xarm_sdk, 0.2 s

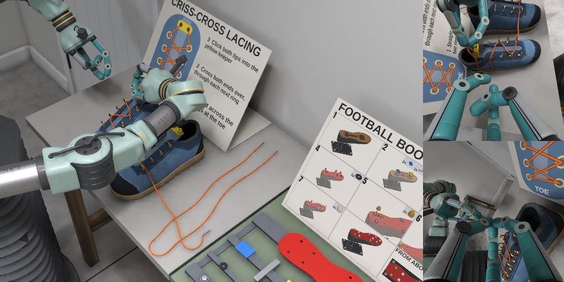R 555 156 163, -38 86 -34, 13 -32 -94, 0, tips 0 -9 146, 5 4 144, -7 3 145. L 461 212 157, 42 -46 -78, -64 -76 11, 21, tips 0 -28 102, 12 -7 147, -12 -7 147. Base. Camera 461 -954 1000, 18 69 -70, 97 -26 0
right.set_servo_cartesian([554.9, 155.8, 162.7, -110.0, 0.6, 23.8])
right.set_gripper_position(0)
right.move_thumb(0.0, -8.5, 146.3)
right.move_index(5.4, 3.7, 144.4)
right.move_middle(-6.9, 3.5, 144.6)
left.set_servo_cartesian([461.2, 212.4, 157.1, 172.1, -38.1, -35.0])
left.set_gripper_position(126)
left.move_thumb(0.0, -27.9, 102.2)
left.move_index(12.0, -6.7, 146.9)
left.move_middle(-12.3, -6.6, 147.2)
base.move(0.0, 0.0, 0.0)

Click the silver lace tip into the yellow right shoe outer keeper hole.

right.set_servo_cartesian([554.1, 155.9, 161.3, -110.0, 0.3, 24.1])
right.set_gripper_position(19)
right.move_thumb(0.0, -6.4, 145.3)
right.move_index(-12.3, -0.3, 133.2)
right.move_middle(10.2, 1.6, 135.1)
left.set_servo_cartesian([454.6, 211.5, 152.6, 181.7, -38.7, -48.5])
left.set_gripper_position(125)
left.move_thumb(0.0, -28.0, 101.9)
left.move_index(11.9, -6.2, 146.9)
left.move_middle(-12.2, -6.7, 147.2)
base.move(0.0, -0.2, 0.0)
